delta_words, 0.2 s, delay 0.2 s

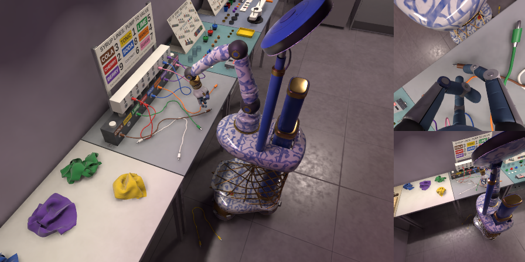R 44 1224 1342, 37 93 1, -93 37 -2, 26, tips 0 29 102, 15 8 147, -15 9 147. Base. Camera 2169, -1 74 67, 100 1 0

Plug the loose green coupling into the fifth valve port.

R left 54 down 11 near 61 tipnear 3 cw 38 tipright 9 close 1t500500500i500500500m500500500
